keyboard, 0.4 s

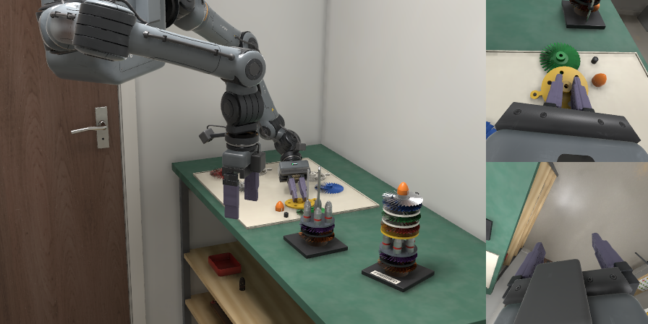R 0 584 1405, 0 100 0, -38 0 -92, 94. L 181 860 2124, 15 60 -79, -98 2 -18, 20. Base. Camera 893, 0 33 94, 100 0 0

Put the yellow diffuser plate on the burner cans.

L> r5 x20
